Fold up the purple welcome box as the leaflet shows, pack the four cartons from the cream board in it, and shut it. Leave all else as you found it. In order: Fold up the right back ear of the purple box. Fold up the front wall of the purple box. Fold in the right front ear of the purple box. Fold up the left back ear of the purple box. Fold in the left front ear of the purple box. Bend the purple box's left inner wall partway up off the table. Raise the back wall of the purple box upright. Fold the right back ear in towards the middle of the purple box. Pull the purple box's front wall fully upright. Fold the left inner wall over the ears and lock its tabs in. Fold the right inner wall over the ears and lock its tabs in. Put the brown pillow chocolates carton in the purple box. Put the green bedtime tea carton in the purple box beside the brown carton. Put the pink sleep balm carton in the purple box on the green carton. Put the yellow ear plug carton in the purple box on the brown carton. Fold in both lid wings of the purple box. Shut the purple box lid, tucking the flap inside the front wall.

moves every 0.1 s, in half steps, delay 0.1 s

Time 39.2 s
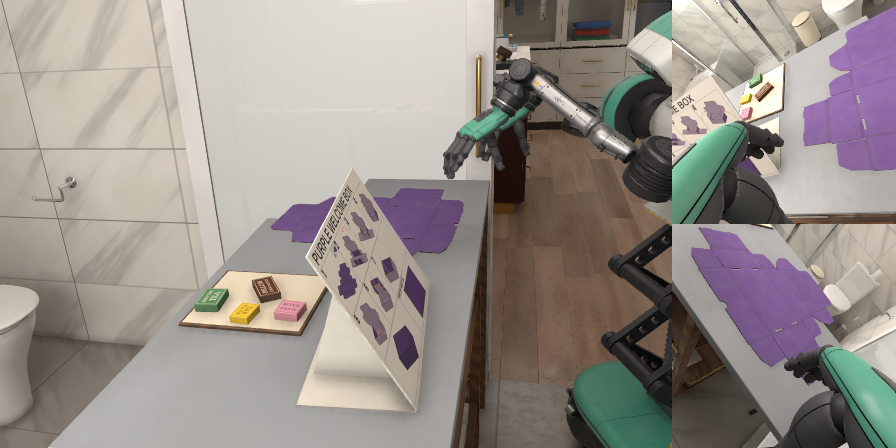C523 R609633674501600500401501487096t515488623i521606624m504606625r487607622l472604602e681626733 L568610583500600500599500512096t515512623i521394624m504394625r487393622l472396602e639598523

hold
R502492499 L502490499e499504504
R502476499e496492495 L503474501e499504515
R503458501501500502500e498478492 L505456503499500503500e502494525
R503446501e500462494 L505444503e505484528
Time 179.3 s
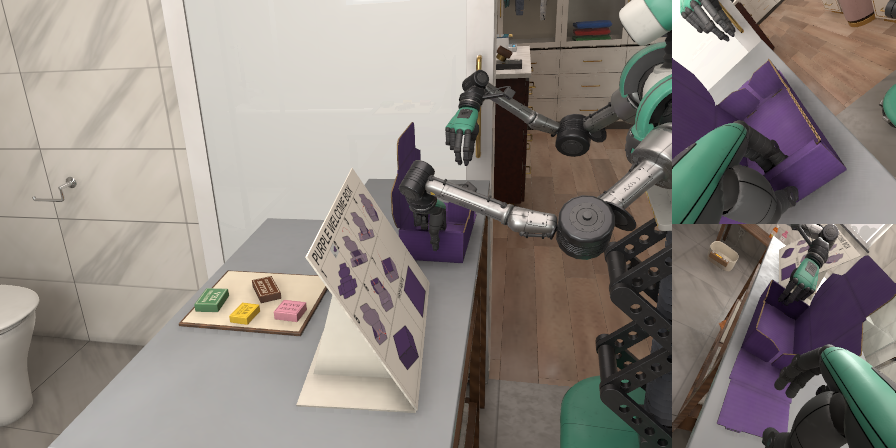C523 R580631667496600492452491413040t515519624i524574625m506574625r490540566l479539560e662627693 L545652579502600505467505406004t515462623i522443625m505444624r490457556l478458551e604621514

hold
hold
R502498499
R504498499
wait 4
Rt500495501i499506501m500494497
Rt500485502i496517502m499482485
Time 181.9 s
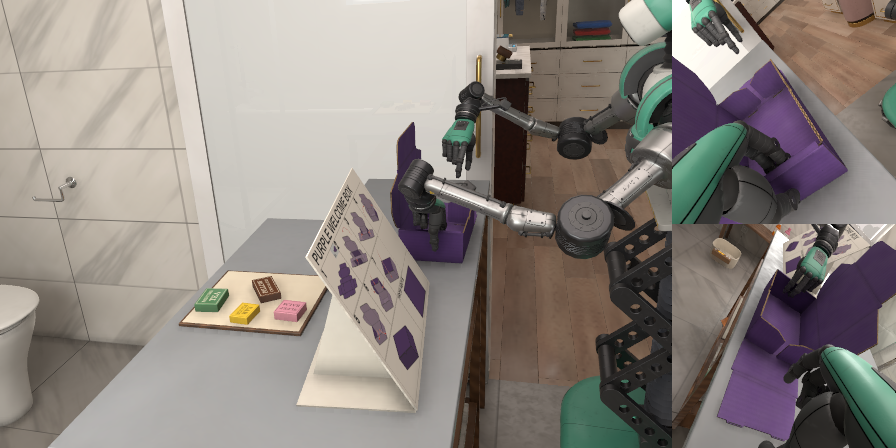C523 R577642667497600493452492413036t516513613i515582618m506544574r490540566l479539560e663630691 L545649578502600505467505406013t515467624i524439625m505439624r490457556l478458552e603620514

R491534499t501504493i500498492 L505434509496496501500t500513500i500487500m501487501r500501504l500501503
R489534497t500501499i500502501 L512442525488484502500r500503504l501502503
R489534497t500507498i500496501m500500499r500500499l500500499 L521460544482476504500m501496500r500503504l501501505
R489534499t499500500i500499499m500499500r500500501l500501500 L523476551480472504500r500501504l501501504
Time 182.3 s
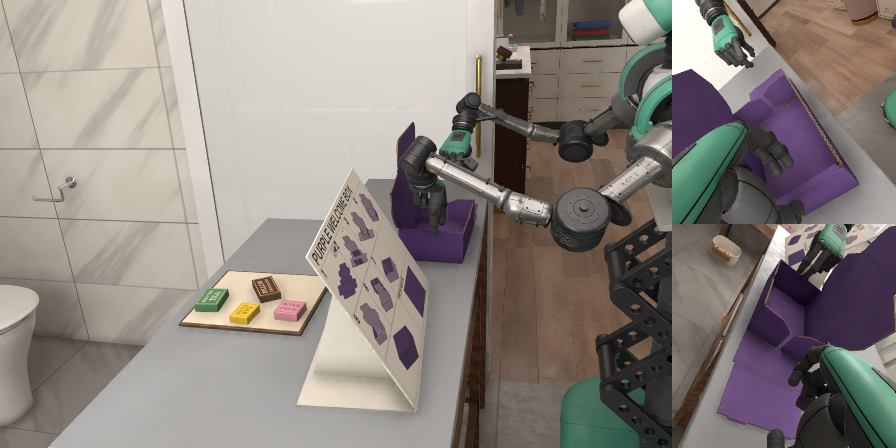C523 R575649666497600493452492413030t516516608i516579611m506544574r490540566l479539560e662631689 L547637583500600497477497403038t515480624i524427625m506426625r490460562l479461556e600616514

R489534499500498500500t500505499i500494497m500500499r500500499l500500499 L524490553480470504500r500500504
R491532497t501509499i502491497m500500497r500500497l500500497 L523504551480470504500r500500502l500500501
R491530497t501512497i502487496m500500497l501500497 L521522544482476504500r500500502l500500501
R494528500t500496499i500504499m500500501r500500502l500500501 L512544525488486502500
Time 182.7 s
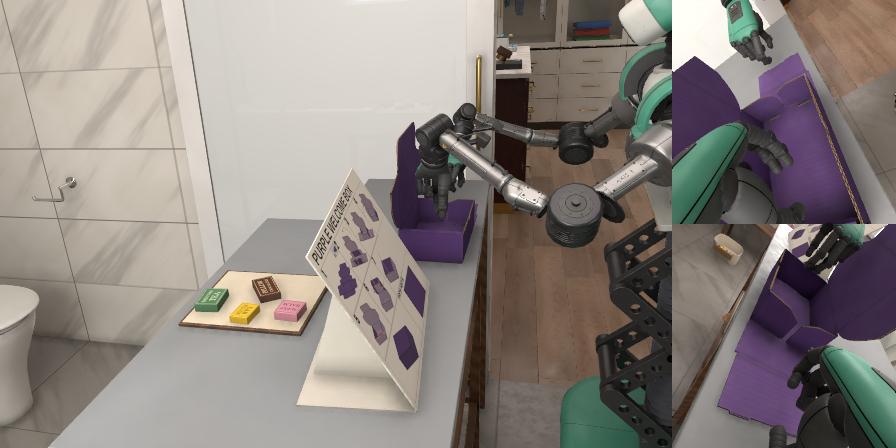C523 R573655666497600492453492412019t516523607i517571608m506544572r490540564l478539558e662632687 L552637592500599484495484401039t515480624i524426625m506426625r490460565l479461559e599616519

R496524499t500491500m500500503r500500502l500500502 L505562509
R497522499r500500502 L500572500500498500500
R499520496r500500501l500500501 L499568498
R501518497 L502556499
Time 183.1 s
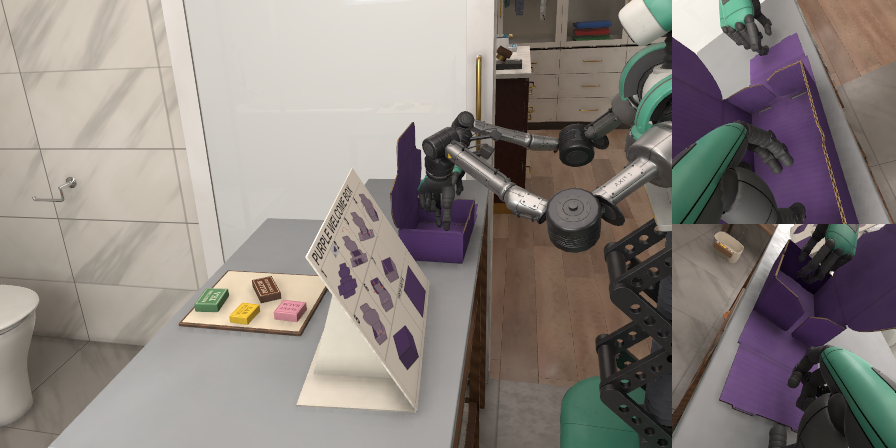C523 R572661666497600493453492412028t516517607i516577607m506544574r490540565l478539559e662634686 L552650594500598480500480402039t515480624i524426625m506426625r490460566l479461559e602621518

R501518497 L502544499
R499520498l501500500 L500530500
R499518496 L500524500
R498510492 L501526497i500498501
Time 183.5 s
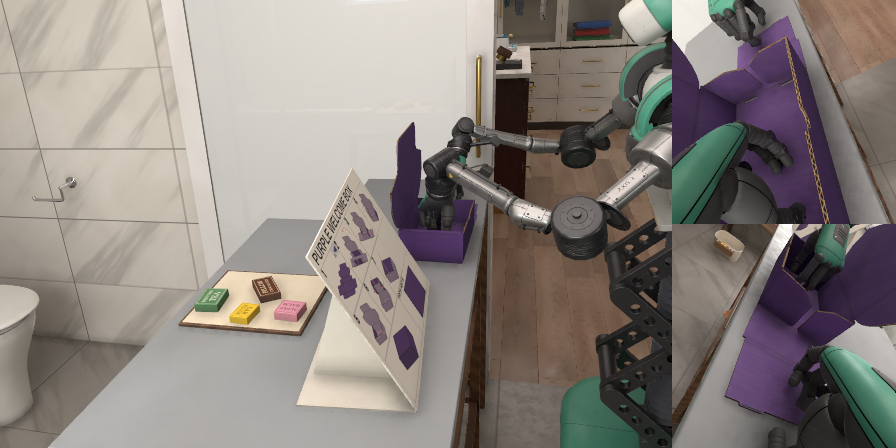C523 R572665665497600492453492412029t516517607i516577607m506544574r490540566l479539560e663634686 L553658594500598481500481402038t515480624i524428625m506427625r490460566l479461559e603623518

R496506487 L501530496m500498501
R491506480 L500530494i501495502
R491506478 Li501493502m500496502
Li501491503m500494502
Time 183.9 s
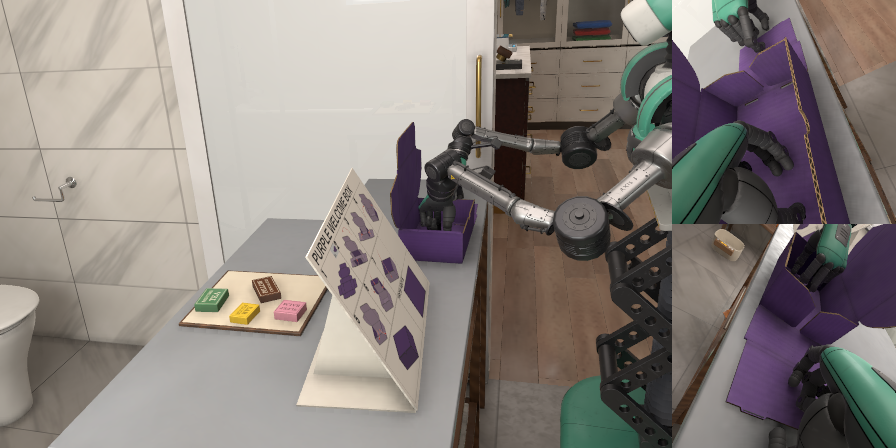C523 R571665663496600493453492412029t516517607i516577607m506544574r490540566l479539559e662635685 L553658595499599483500483401035t515480624i523431624m506429624r490460566l479461559e604623518

Li501490502
Li501489502m501493502
Li501488502m501493502
R494504496 L499530492t500501501i501487503m501492503
R494504494t501500500 L500534494i501486503
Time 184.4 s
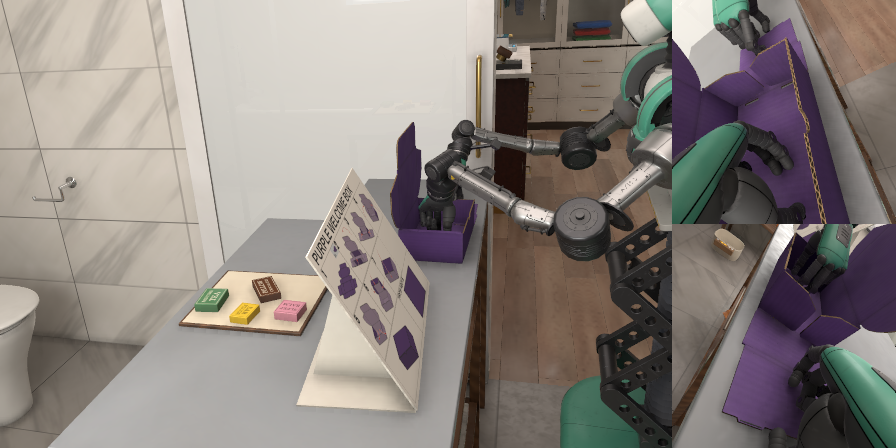C523 R571665662496600493453492412029t516516607i516577607m506544574r490540566l479539559e662635684 L553658595499599484500484401036t515480624i523430624m506428624r490460566l479461559e604623518

R492502490 L500538494i501485503m501492503
Lm501491502
Li502483502
Li502481502m500490502
Rt501502499 Li502480502m500490503
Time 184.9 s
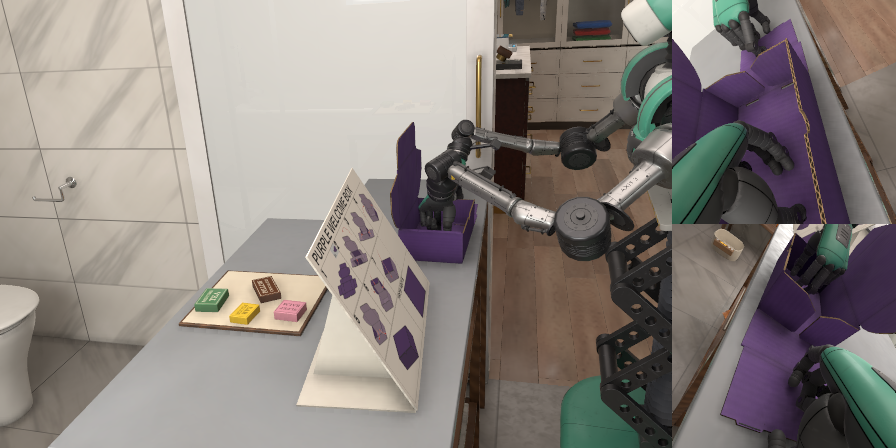C523 R571664661496600493453492412031t516515607i516577607m506544574r490540566l479539559e661635684 L553658595499599484500484401037t515481625i523431625m506427625r490460566l479461559e604623518

R494502494t501503499 Li502479502m500489503
R494496494 Li502478502
R493490492 Li502477502
R492484490t502504498 Lm500489503
R492480490 Li502476501
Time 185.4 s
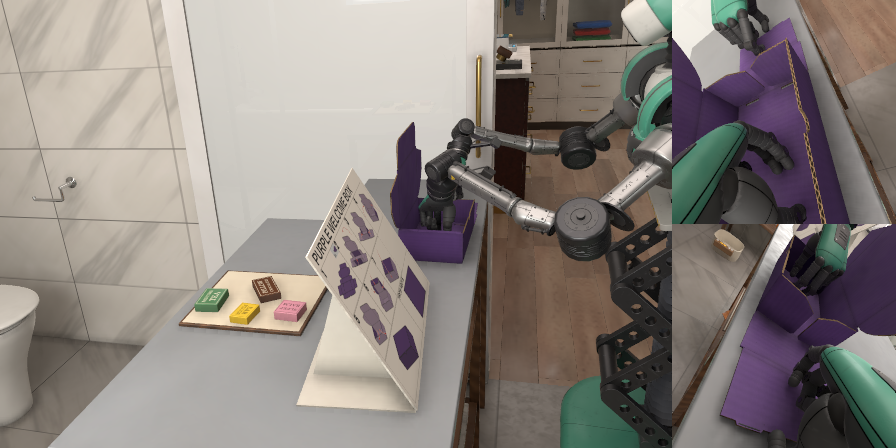C523 R571662661496600493453492412031t516515608i516577607m506544574r490540566l479539559e661634684 L553658595499599484500484401038t515481625i523430625m506426625r490460566l479461559e604623518

R491474486 Li502475501
R489468480 Li503474500
R487466473t502504497 Lm500489503
R486468469 Li503473500
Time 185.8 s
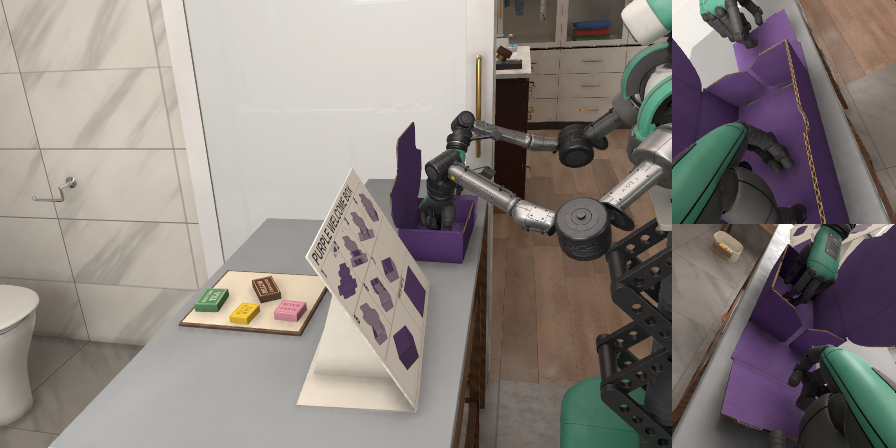C523 R570655659496600493453492412030t516516607i516577607m506544574r490540566l479539559e659633685 L553658595499599484500484401039t515481625i523429625m506426625r490460566l479461559e604623518

R484472463497500499500t502505498 Li503473500
R483480459t501504498 Li503472500
R484488459 Li503471500
R486500469
